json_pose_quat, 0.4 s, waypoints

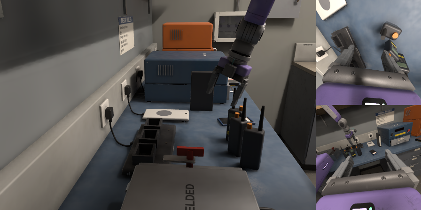R 406 -73 277, 17 98 -7, 98 -17 -5, 94. L 294 515 182, 7 30 -95, -48 -83 -29, 82. Camera -557 630 446, 94 11 -33, 11 -99 -1
{"right": {"position": [0.406, -0.073, 0.277], "rotation": [0.452, -0.570, -0.458, -0.510], "gripper": 0.094}, "left": {"position": [0.294, 0.515, 0.182], "rotation": [0.154, -0.956, 0.251, 0.002], "gripper": 0.082}}

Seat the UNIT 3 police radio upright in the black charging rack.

{"right": {"position": [0.407, -0.074, 0.276]}, "left": {"position": [0.351, 0.445, 0.161], "rotation": [0.129, -0.919, 0.296, 0.228]}}
